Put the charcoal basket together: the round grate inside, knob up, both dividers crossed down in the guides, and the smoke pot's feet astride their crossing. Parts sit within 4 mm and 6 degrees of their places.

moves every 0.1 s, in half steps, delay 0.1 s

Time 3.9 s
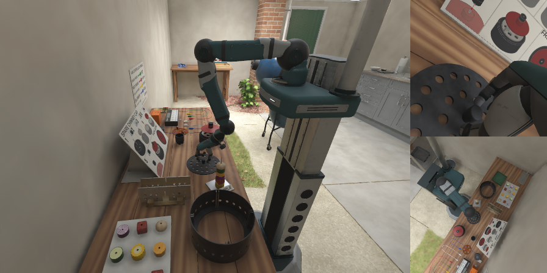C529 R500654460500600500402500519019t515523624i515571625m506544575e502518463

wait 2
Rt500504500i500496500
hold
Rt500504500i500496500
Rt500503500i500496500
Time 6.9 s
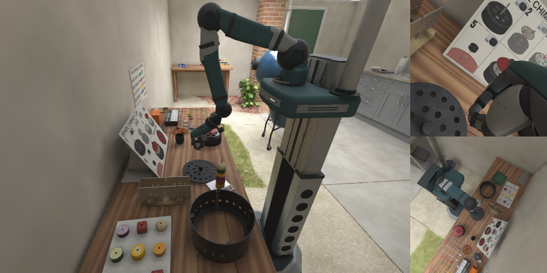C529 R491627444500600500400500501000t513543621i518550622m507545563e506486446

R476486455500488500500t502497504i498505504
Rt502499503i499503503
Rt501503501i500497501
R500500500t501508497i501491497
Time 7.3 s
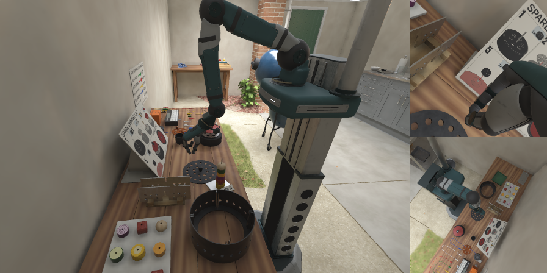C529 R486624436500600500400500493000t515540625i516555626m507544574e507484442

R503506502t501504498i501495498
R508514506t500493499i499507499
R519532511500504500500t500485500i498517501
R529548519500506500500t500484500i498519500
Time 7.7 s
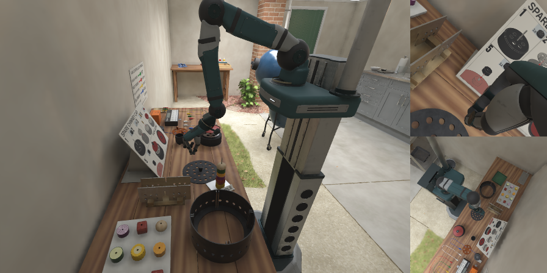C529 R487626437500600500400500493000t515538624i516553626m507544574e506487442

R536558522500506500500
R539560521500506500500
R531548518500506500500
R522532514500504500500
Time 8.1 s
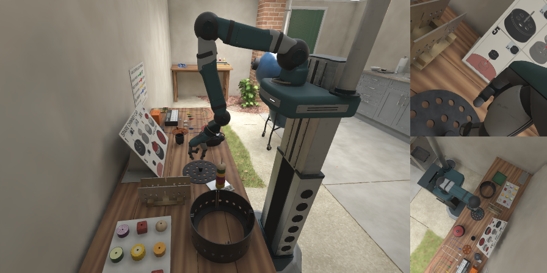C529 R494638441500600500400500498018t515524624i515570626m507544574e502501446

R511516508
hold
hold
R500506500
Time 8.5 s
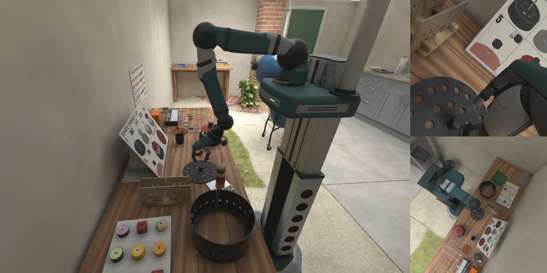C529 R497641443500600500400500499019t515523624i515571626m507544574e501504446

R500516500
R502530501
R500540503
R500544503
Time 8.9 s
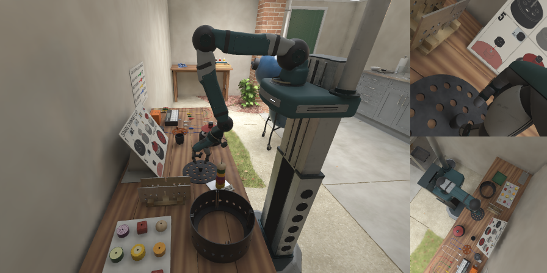C529 R497646443500600500400500499019t515523624i515571626m507544574e500510447

R500540500
R500530500
R500520500
hold
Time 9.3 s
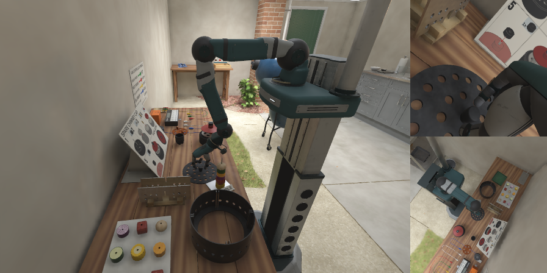C529 R497653443500600500400500499019t515523624i515571626m507544574e500516447

hold
R500500500
hold
Rt500505500i500493499
hold
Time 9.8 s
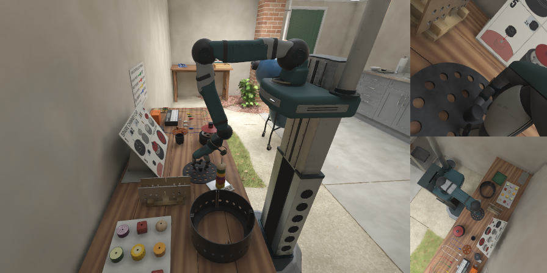C529 R497654443500600500400500499018t515524624i515570626m507544574e500517447

hold
Rt500504500i500496500
Rt500503500i500496500
Rt500503500
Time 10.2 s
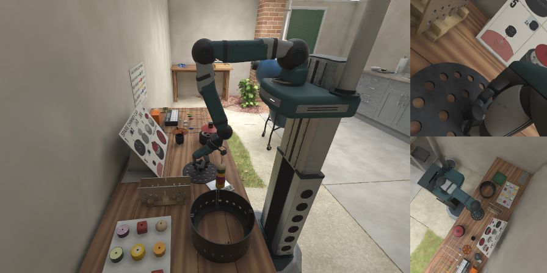C529 R497654443500600500400500499009t515529624i515563625m507544574e500517447

Rt500499500i500499500
Rt501512497i502488497m500500499
Rt502524491i504476490m500500497
Rt504533485i506468484
Rt504532486m500500497
Rt504532486i507469484m500500497
Rm500500497
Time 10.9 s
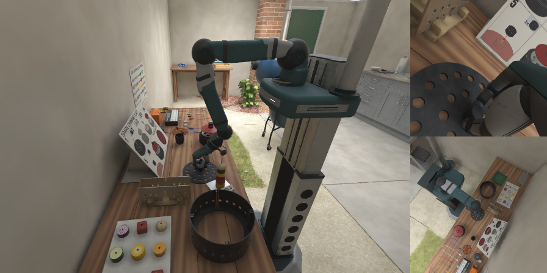C529 R497654443500600500400500499006t515532624i516561625m507544571e500517447

Rm500500497
hold
R502498501i506469484m500500497
R500490500
R500476500m500500497
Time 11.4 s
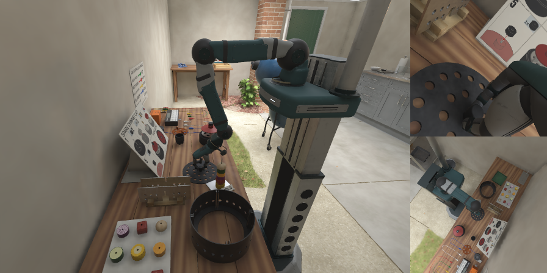C529 R497654443500600500400500499006t515532624i516561625m507544567e500516447

R499448502
R498426499m500501497
R490404490500498500500
R481396476500494500500
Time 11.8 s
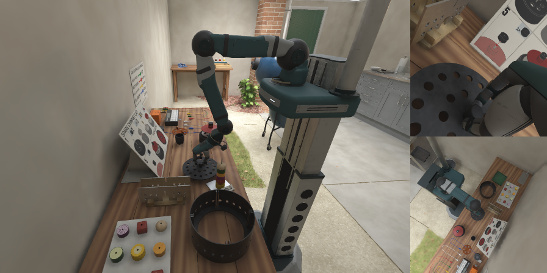C529 R496643443500600500400500499006t515532624i516561625m507545563e501502446

R463410453500486500500
R448432432500480500500
R438448419500478500500
R438456412500478500500
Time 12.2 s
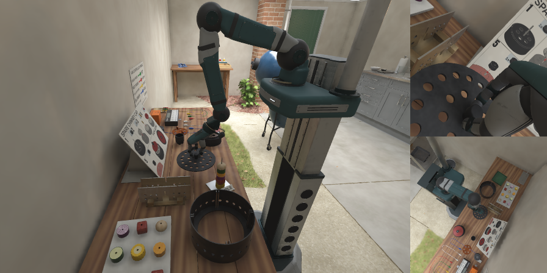C529 R488626432500600500401500488006t515532624i516561625m507545563e507485437

R452464403500478500500
R470468396499476502500
R493474391499474502500
R514480389500474500500
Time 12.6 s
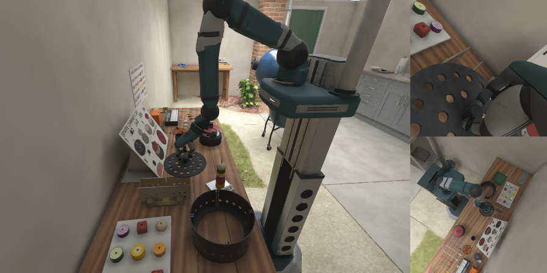C529 R479620412500600500404500471006t515532624i516561625m507545563e513479424

R536488393498472499500
R551494396500472500500
R567500403500472500500
R575504408497472500500
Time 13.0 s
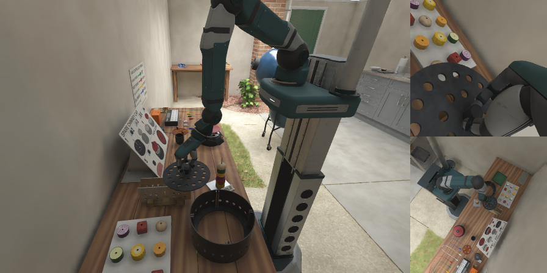C529 R487619391500600501412500453006t515532624i516561625m507545563e519479410

R579506412497472500500
R583506414498472499500
R583506417500470500500
R580506418500470500500
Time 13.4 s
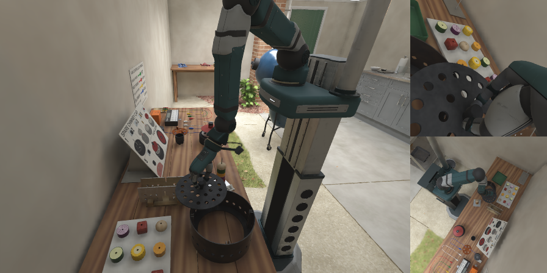C529 R503621374500600500423500436006t515532624i516561625m507545563e528480397

R572510426498474499500
R561514441498480499500t505532485
R539516464498488499500
R517516483
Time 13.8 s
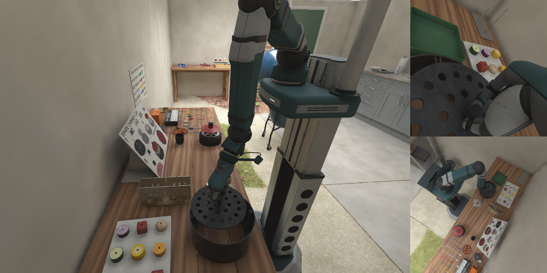C529 R516624360500600501436500423006t515532624i516561625m507545563e535484387

R506510495
hold
hold
R502496501
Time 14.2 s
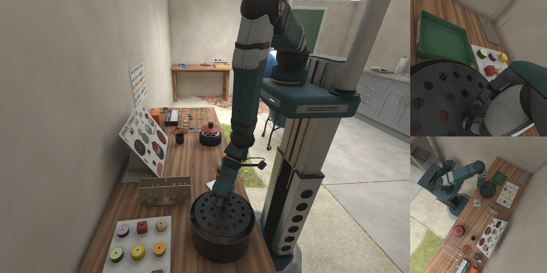C529 R517627359500600500436500423006t516532624i516561625m507545563e535486386

hold
R500500500
R498504499
R498510499
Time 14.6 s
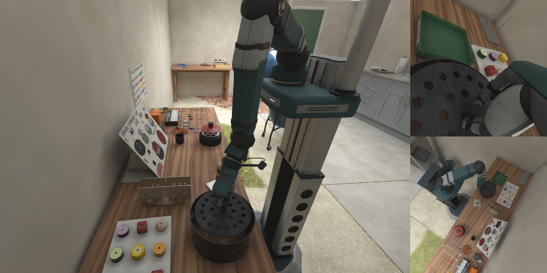C529 R517627359500600500436500423006t516532624i516561625m507545563e535487386

R500512500
R500512500
R500508500
hold
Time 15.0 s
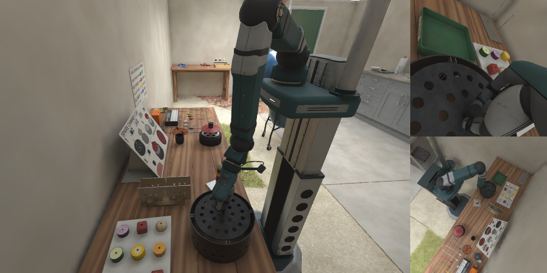C529 R517631358500600500436500423006t516532624i516561625m507545563e534490385

hold
hold
hold
R502508501
R502522501
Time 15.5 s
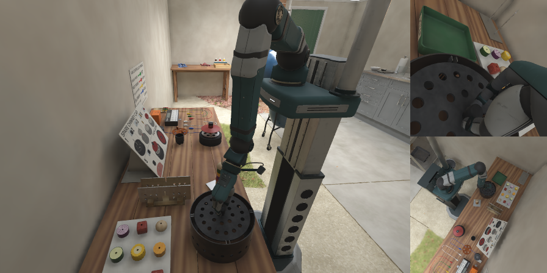C529 R517632358500600500436500423006t516532624i516561625m507545563e534491385

R502544501
R500558500
R500564503
R499558502
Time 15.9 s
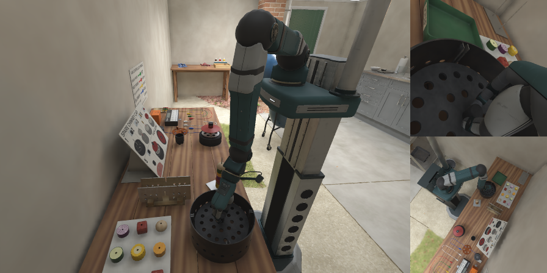C529 R517644358500600500436500423006t516532624i516561625m507545563e532503382

R500542500
R502524501
R502508501
hold
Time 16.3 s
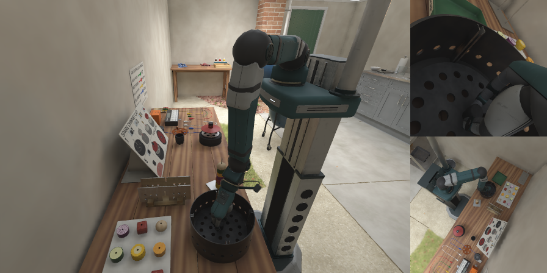C529 R517651358500600500436500423006t516532624i516561625m507545563e531510382

Rt505531486
hold
R502502501t504524491i504475490
Rt501509498i501491498
R500500503t500499500i501501500
Rt500497500i501503500
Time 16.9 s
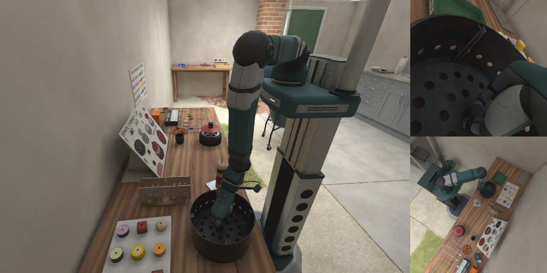C529 R517651358500600500436500423007t515532624i515562626m507545562e531510382

Rt501495500i501504500
Rt500496500i500503500
R500500500
Rm500499504
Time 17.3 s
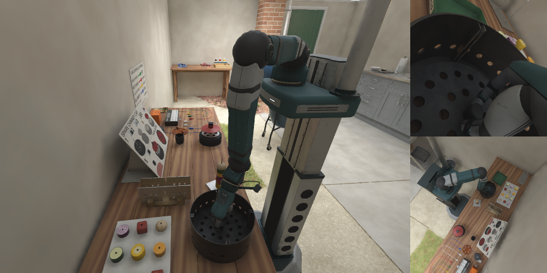C529 R517651359500600500436500423014t516527624i516566626m507545562e531510382

R500498500t499497500i499502500m500499506
R500490500i499502500
R500478500i499502500m499500506
R500456500m499500502
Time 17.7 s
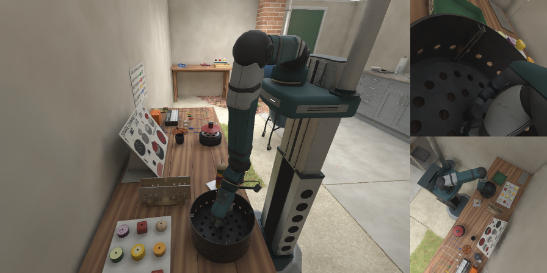C529 R517650358500600500436500423017t515525624i515568626m507544568e531508382

R500436500m500500502
R500416500m500500502
R500404500
R500408500m500500502
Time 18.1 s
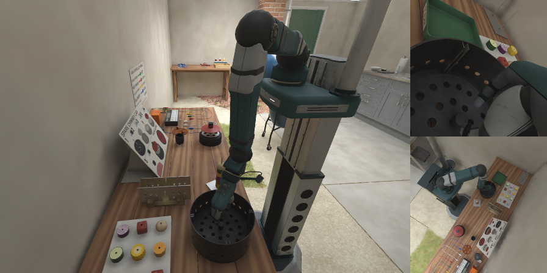C529 R517635358500600500436500423018t515524624i515569626m506544571e534492385

R500424500m500500502
R500448500m500500502
R500468500
R500484500
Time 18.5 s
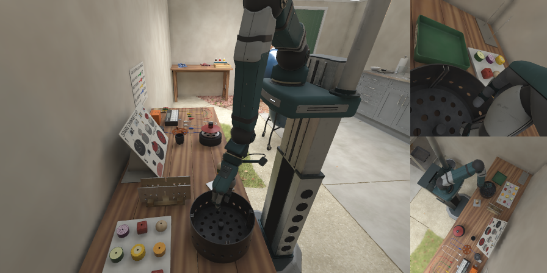C529 R517621359500600500436500423018t515524624i515569626m506544573e537480388

hold
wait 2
Ri500502500m500500501
Rt500492502i501511502m499500510
Rt500479502i503523502m498514535
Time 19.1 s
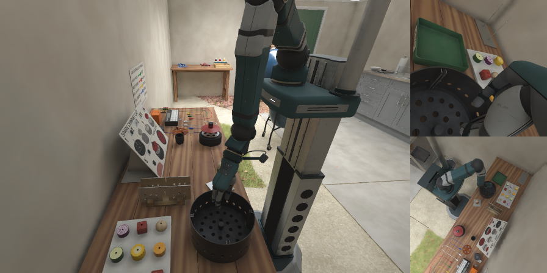C529 R517620358500600500436500423018t515524624i515570626m506544574e537479388

Rt500471500i506529499m497544548
Rt500473498i506522498m499558539
Rt500482497i506515497m502544517
Rm503524502
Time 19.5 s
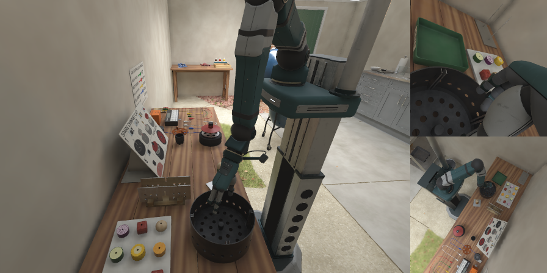C529 R517620358500600500436500423087t515493625i521601626m504589626e537479388

Rm502511499
hold
R496500505500502500500t500511501i500486501m500488500
R491498513500504500500i500485501m500488500
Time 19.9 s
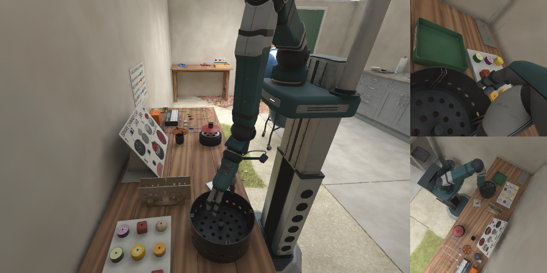C529 R517620359500600500436500423096t515489623i524605624m506605625e537479389

R479496529497512500500t500514501i500487500m500488500
R466494547496520499500t500511500i500489500m500488500
R454492563494528498500t500512500i500488500m500488500
R444490576492534497500t500511500i500488500m500488500
